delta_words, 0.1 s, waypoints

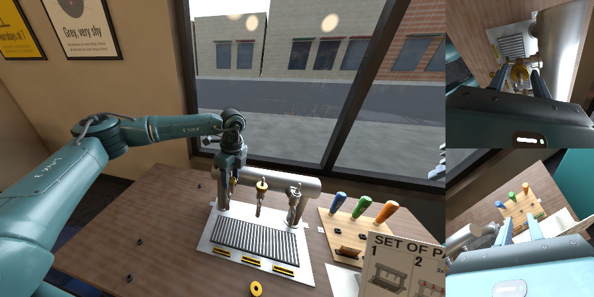R 513 228 255, 31 85 42, 82 -1 -58, 31. L 27 350 384, 1 100 1, 63 -2 77, 48. Base. Head 15 30. Camera 608, 0 51 86, 100 0 0

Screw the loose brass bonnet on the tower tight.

R left 1 ccw 1 L up 1 away 1 ccw 15 B500500500
